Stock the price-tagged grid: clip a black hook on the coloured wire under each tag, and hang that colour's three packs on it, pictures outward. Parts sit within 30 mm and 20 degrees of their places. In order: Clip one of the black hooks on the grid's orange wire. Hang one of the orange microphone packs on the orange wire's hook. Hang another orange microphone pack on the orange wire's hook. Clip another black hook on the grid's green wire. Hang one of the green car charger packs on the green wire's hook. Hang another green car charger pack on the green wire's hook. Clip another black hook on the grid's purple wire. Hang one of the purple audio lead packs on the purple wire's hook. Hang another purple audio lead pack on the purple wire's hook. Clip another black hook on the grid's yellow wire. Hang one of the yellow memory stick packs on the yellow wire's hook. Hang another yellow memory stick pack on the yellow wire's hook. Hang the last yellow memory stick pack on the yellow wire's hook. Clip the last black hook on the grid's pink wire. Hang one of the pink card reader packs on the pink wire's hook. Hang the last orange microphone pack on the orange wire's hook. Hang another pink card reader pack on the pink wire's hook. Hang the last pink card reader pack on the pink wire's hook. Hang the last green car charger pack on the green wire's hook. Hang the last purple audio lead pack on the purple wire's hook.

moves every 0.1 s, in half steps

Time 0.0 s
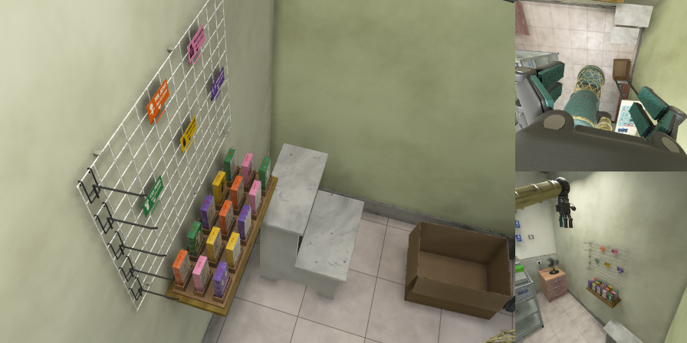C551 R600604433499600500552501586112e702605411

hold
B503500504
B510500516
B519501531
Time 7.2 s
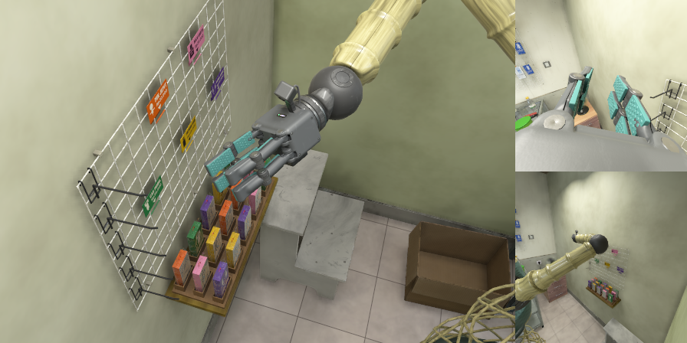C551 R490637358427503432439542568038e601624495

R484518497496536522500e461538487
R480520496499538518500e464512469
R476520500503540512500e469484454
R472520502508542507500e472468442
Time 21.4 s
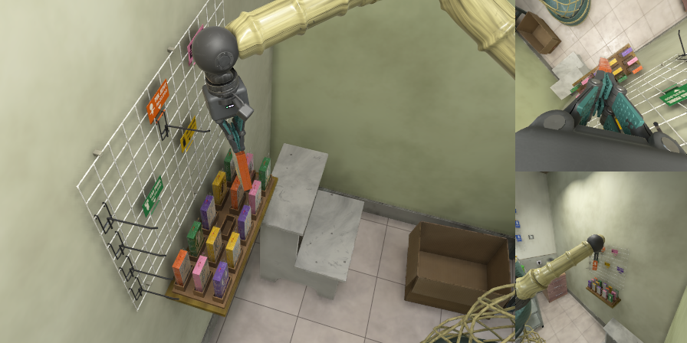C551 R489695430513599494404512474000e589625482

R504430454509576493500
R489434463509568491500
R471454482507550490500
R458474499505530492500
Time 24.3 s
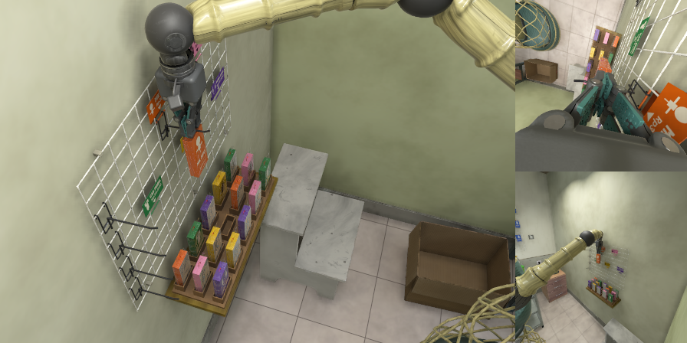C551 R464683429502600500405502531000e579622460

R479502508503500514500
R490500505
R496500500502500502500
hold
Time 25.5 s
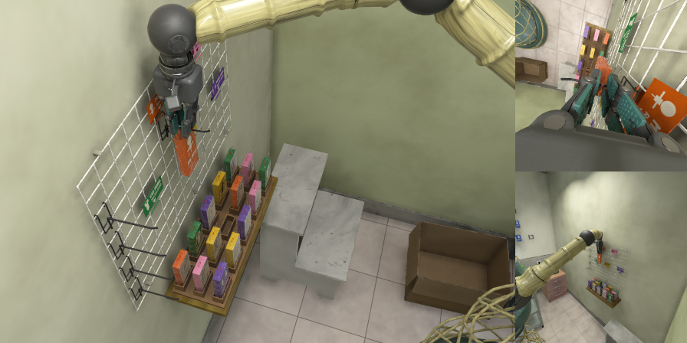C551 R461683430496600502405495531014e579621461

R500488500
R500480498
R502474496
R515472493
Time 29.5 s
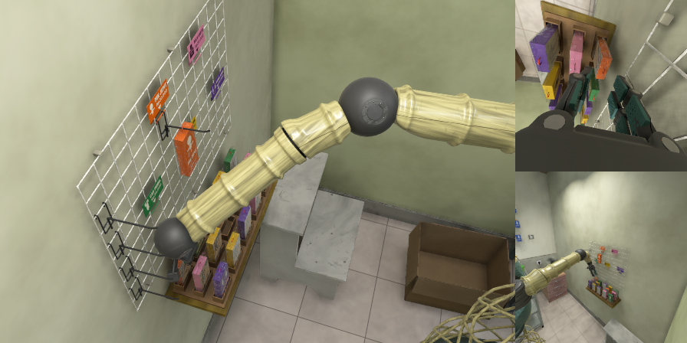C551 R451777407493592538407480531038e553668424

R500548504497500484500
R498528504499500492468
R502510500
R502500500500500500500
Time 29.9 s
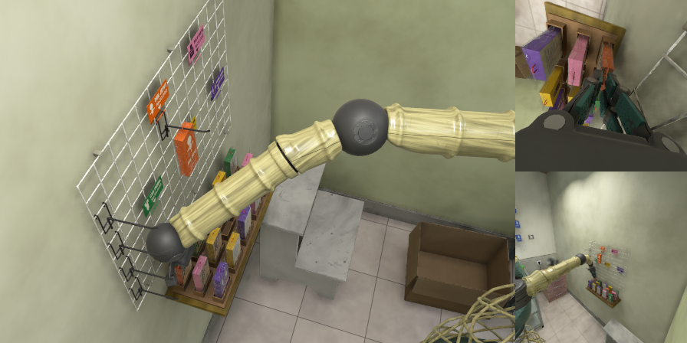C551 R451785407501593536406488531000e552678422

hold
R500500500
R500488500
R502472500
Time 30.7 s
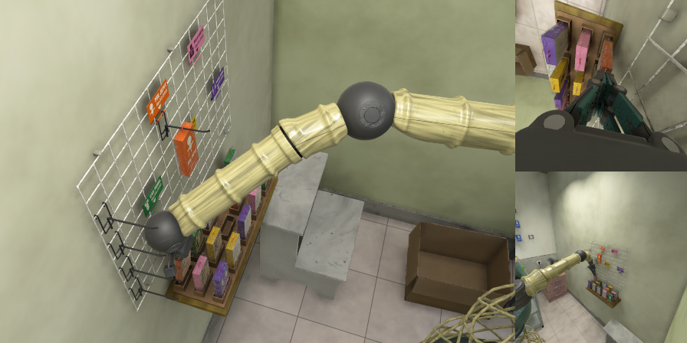C551 R451770407500593537406488531000e554667425

R510384495
R510388497498498498500
R512404497496484494500
R516420497493466487500e520444528
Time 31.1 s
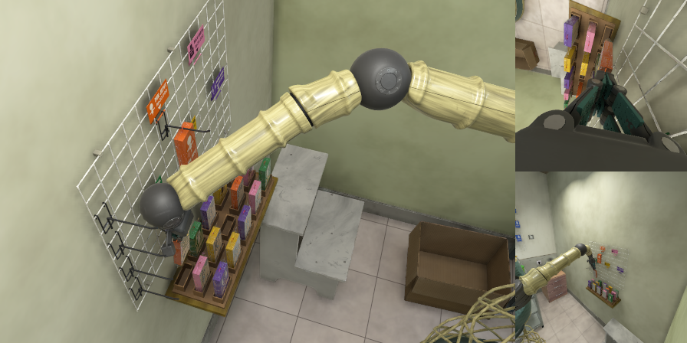C551 R454747406500594535404490526000e558651429

R524430498487446481500e525448546
R532430500482428477500e527456568
R538432503480420476500e530462579
R540434507479420480500e532466579
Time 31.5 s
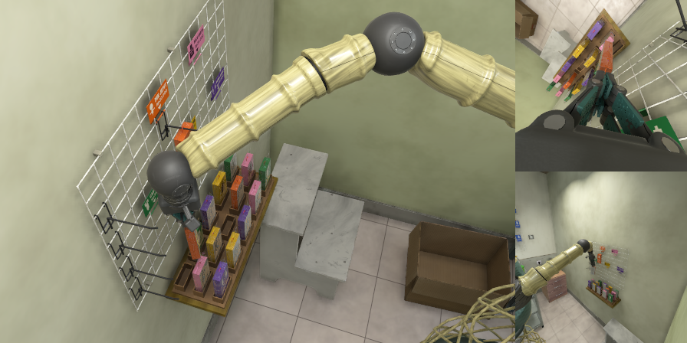C551 R461731406500597523403506476000e564640442

R542436507479420482500e534472581
R544436507479420484500e534484583
R545438510481418488500
R547438514479416492500
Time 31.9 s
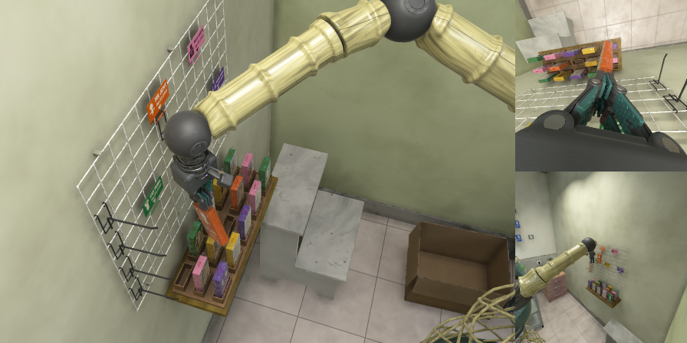C551 R470717408500600509437507423000e572635461

R547438514478418494500
R547438516478418496500
R545438516478416500500
R545436518478418504500
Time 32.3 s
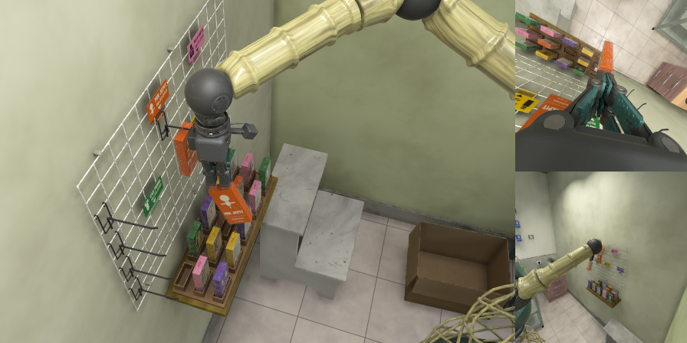C551 R480703411502600493495493400000e581635478

R544436522477418506500
R542436523477418510500
R536436527477418512500
R526436530477418516500
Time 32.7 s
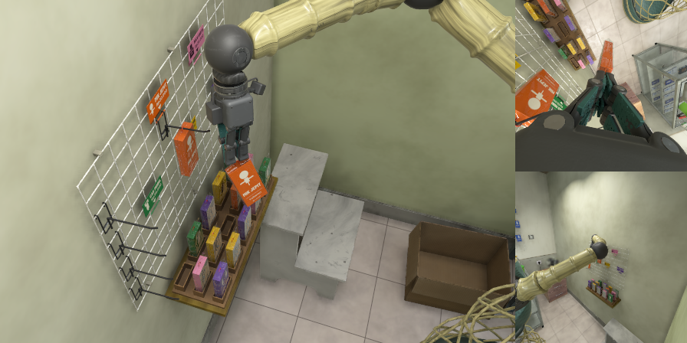C551 R489689416503597477555479419000e589639492

R503442534476422520500
R481452537478430520500
R464472529483446515500
R454488521487464507500
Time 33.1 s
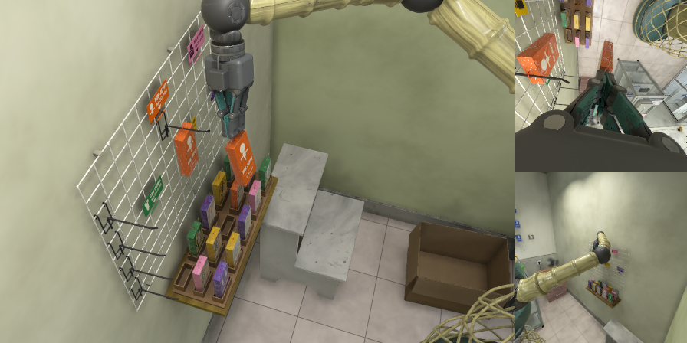C551 R487678424505593463590480461000e590645496

R461496511494482502500
R478498504
R492498501500500500500
hold
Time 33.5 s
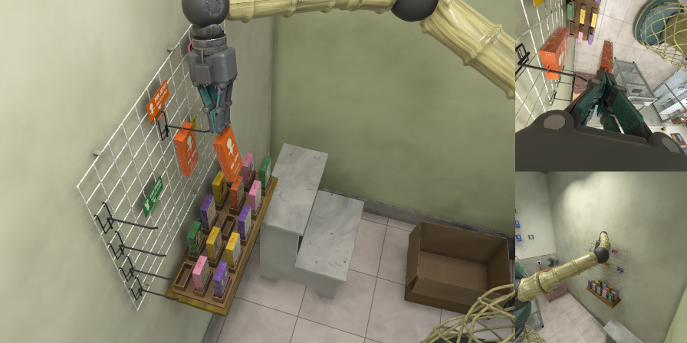C551 R481678426508592461593479470000e586647492

hold
hold
hold
hold
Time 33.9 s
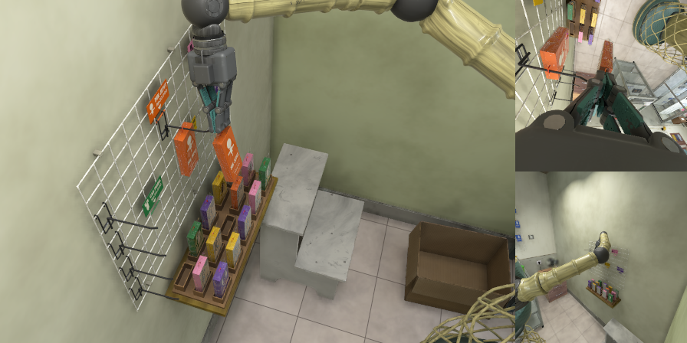C551 R481678426508592461593479470000e586647492

R502496496
hold
hold
hold
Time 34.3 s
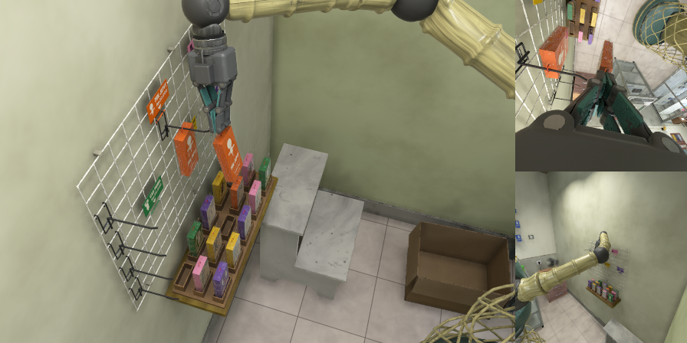C551 R481677426508592461593479470000e586646492

R490500499
R482500503502500500500
R478502502
R480500502
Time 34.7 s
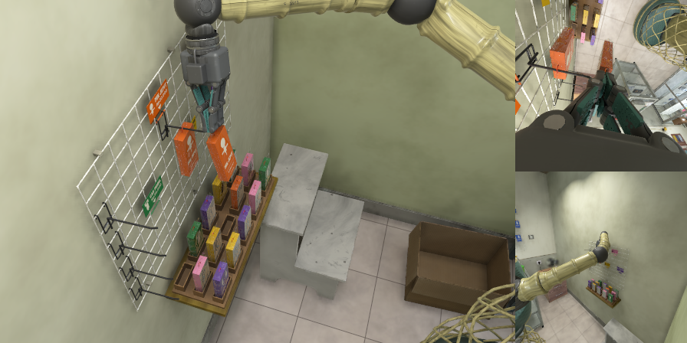C551 R477678426508592462593479470000e583647490

R484500503
R486502505
R484506505502500504500
R482510505504500506500
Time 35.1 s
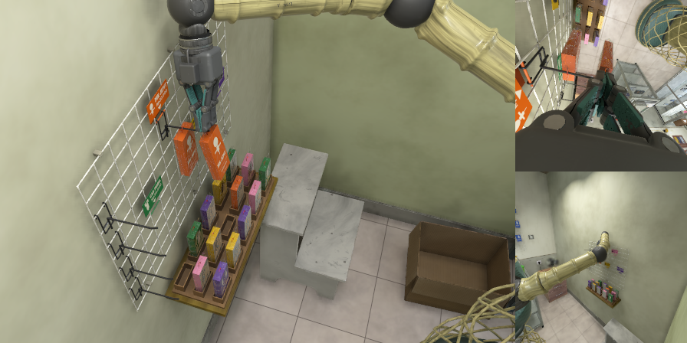C551 R473679428506592462593481469000e581647487

R475510506505500512500
R469506510506500521500
R467504509506500523500
R467504509506500523500
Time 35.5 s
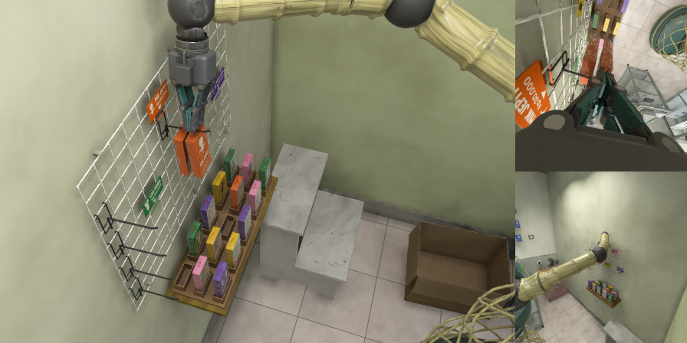C551 R466681430494594467595496469000e581647487

R471502508506502521500
R479500506505502514500
R490500503503500508500
hold
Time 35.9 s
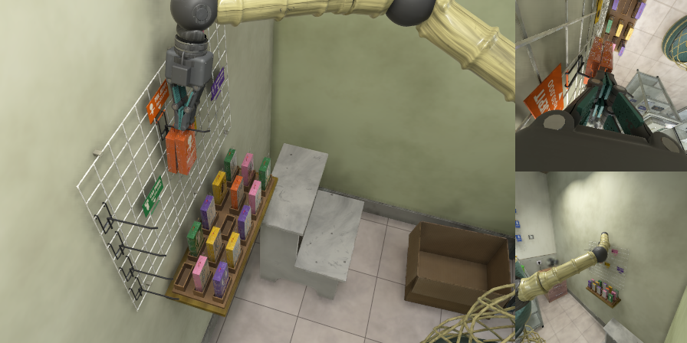C551 R462681431485594470595505469000e582647488

hold
hold
R502498498500500500510
R502498498500500500508
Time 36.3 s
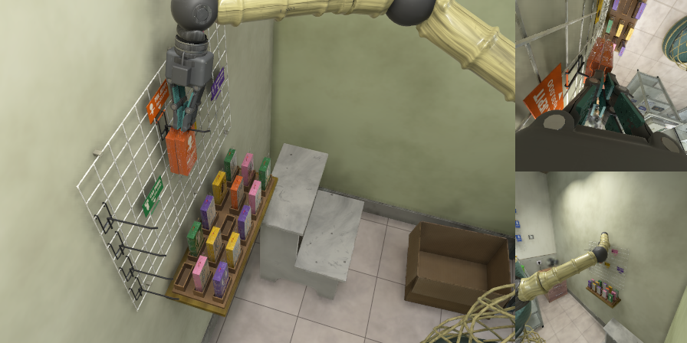C551 R462681431485594470595506469014e582647488

hold
hold
R500494498
R500488498
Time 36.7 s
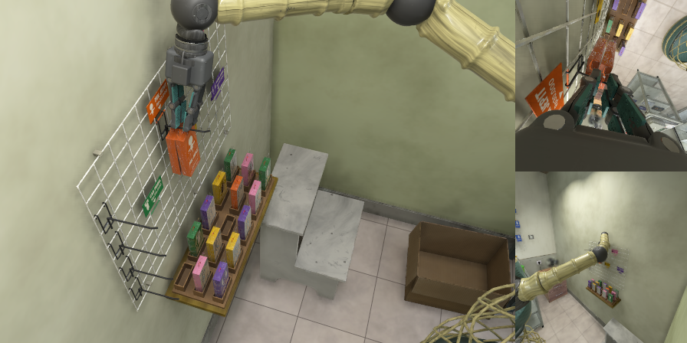C551 R462680431485594470595505469014e582646488

R502480498
R504474496
R517474491500498500500
R539484485502496504500
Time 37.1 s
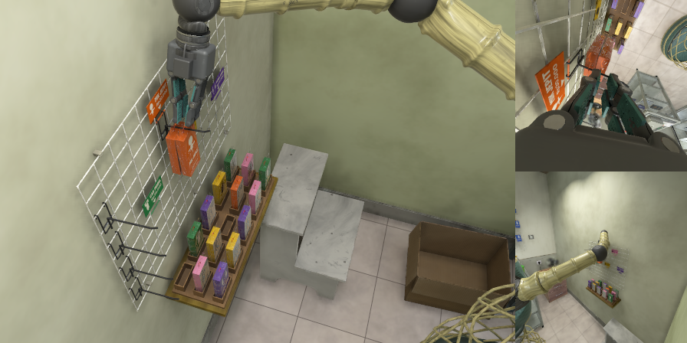C551 R465676430485594470595506470014e583644488

R556492472511486515500
R562496457524468532500
R551498438535458541500
R536500423541454543500
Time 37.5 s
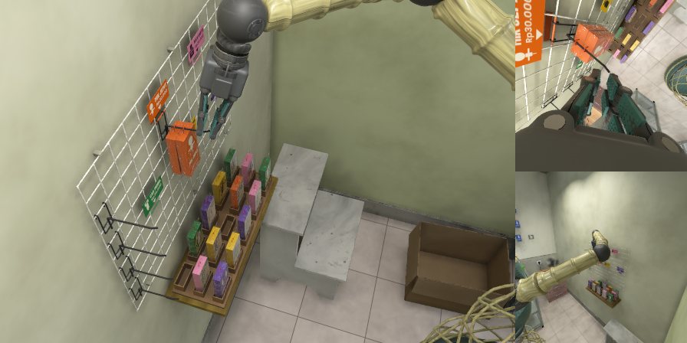C551 R477675419467593483594534498014e592640496

R517502413545454542500
R505502412547456540500
R497502413549458538524e481468456
R491500411551462536500e476466444
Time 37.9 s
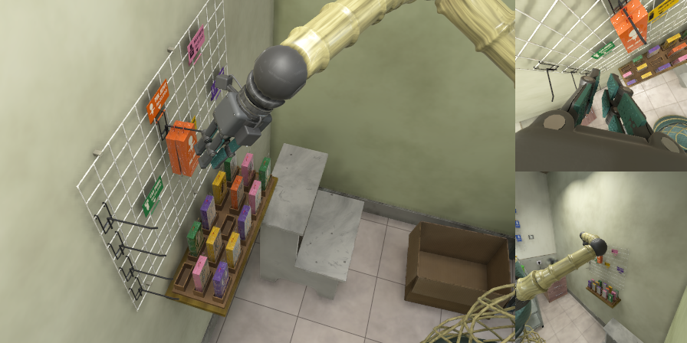C551 R477676400442582501574552544024e591632490

R485502413553466534500e471460430
R481500412556468532500e470458419
R479502414558472531500e467458407
R474504416562476529500e466460395
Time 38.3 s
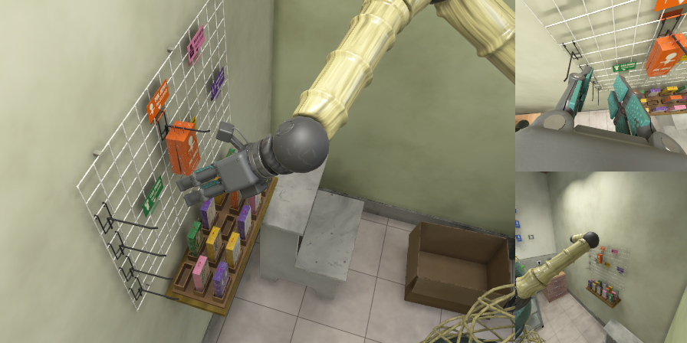C551 R473676384425564515550542575038e585623472

R470504421562480527500
R466506423560484525500
R465504435552488522500
R468506453543492517500
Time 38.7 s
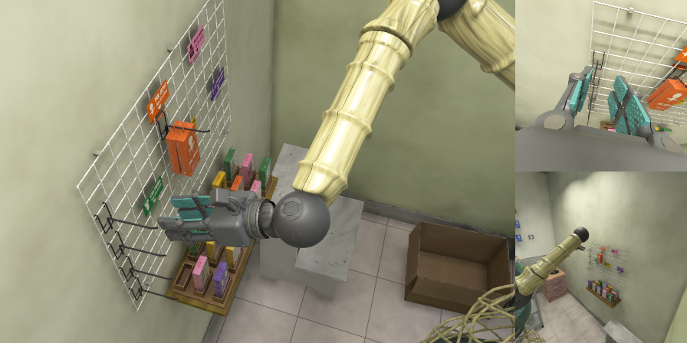C551 R465677366411537528533508594038e578616447

R468508477527498512500
R470508496512500505500
R478506504504500502500e490514493
R492502505
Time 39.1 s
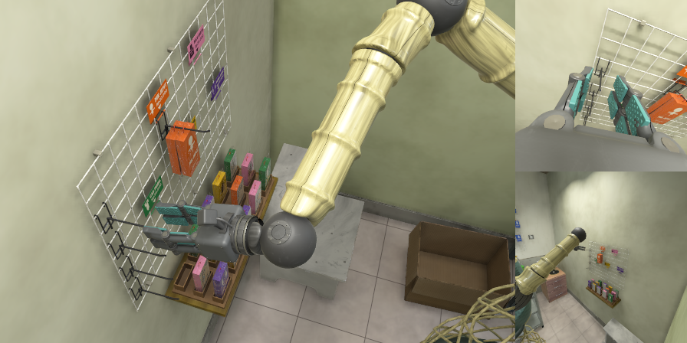C551 R459679364410531531532500595038e575618439

hold
hold
hold
hold
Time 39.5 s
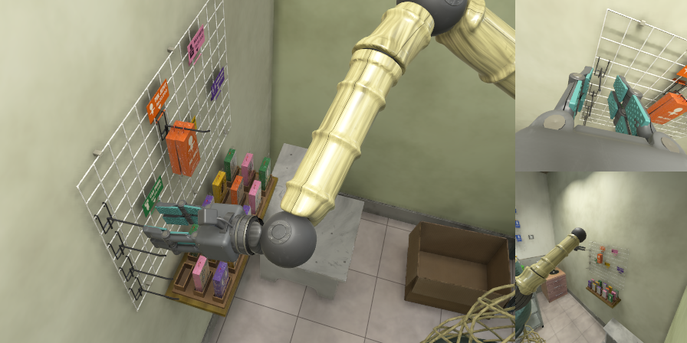C551 R460679364410530530532500595038e575618439

hold
R500502502
R500502502
hold
hold
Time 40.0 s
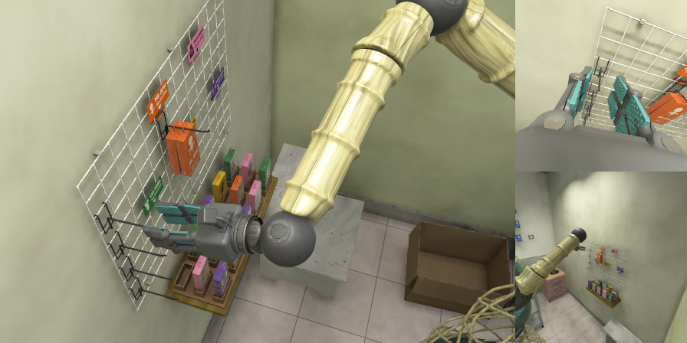C551 R459679365410530530532500595038e575618439

R488502505500500500478
R473506510
R461512513
R457514515
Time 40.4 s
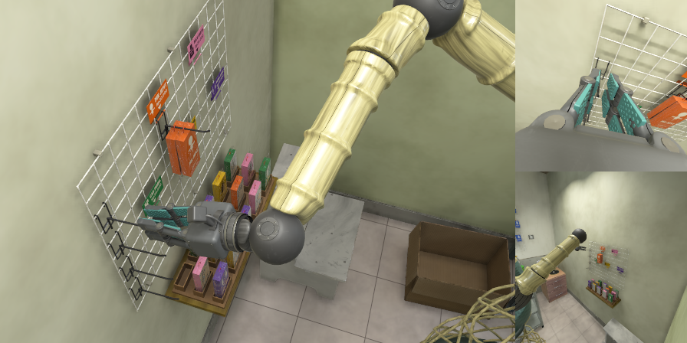C551 R456680366410531531532500595016e573620439

R465512511
R477506508502500500484
R490502503
hold
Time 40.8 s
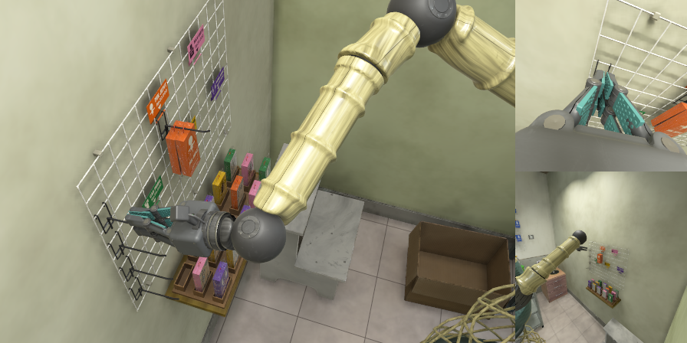C551 R448682369410531531532499595003e571623438

hold
R498498502
R498488502500500500500
R498476502
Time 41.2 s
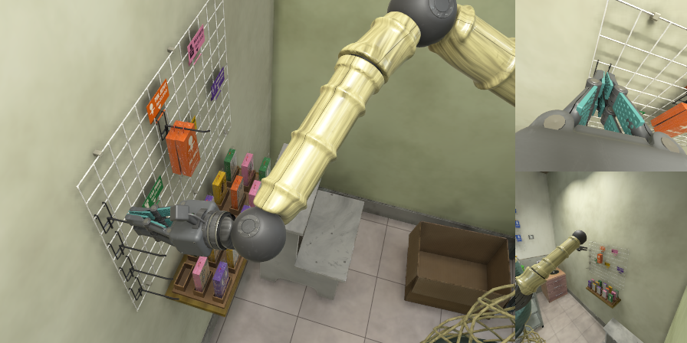C551 R449682369410531531532499595002e572622438

R500468502e506492506
R504468500
R523480492
R541490487
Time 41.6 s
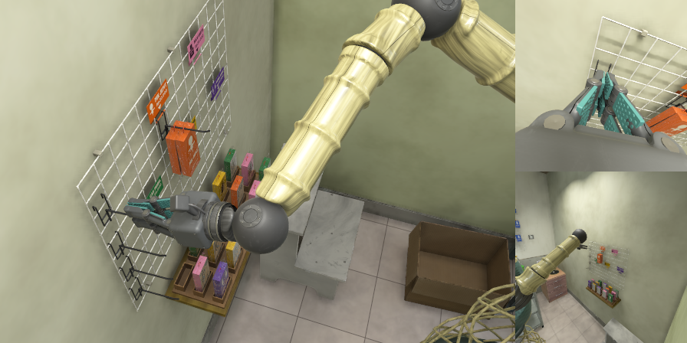C551 R450676368410531531532499595002e574620439

R546504496500500500500
R541524511498500498500
R533554537498500496500
R528580558e500524552
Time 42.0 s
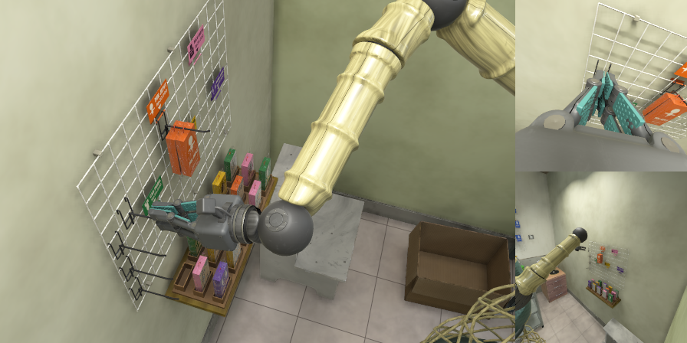C551 R460682371410532530532500595002e576618444

R527596568498500496500e495536560
R527600570498500494500e496538558
R523600570498500494500e496540556
R519602568e496544552
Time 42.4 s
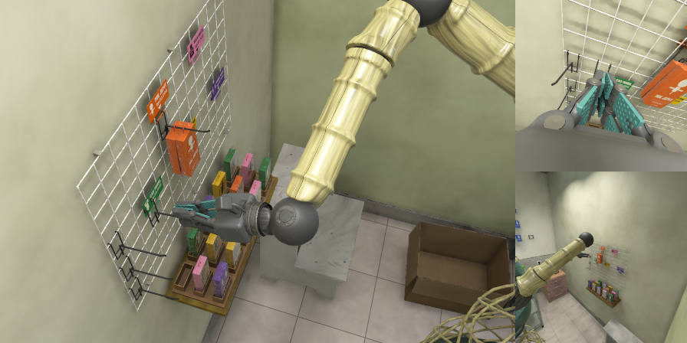C551 R465703387411535530531499595002e575626457

R513598567498500496500e496546548
R509592565498502494500e496546546
R500570550
R489550535500500498500
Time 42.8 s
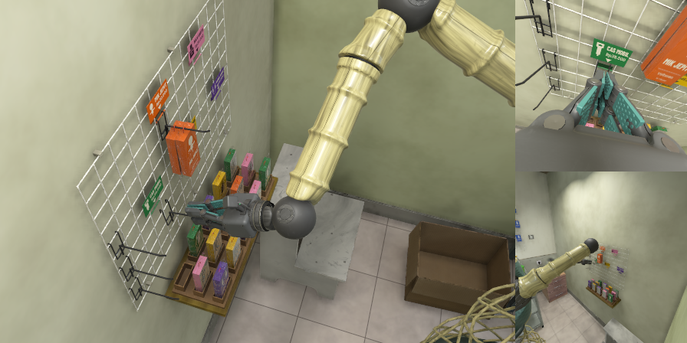C551 R467722399412538530532500595002e574636466

R482524519
R483508509
R490500503
hold
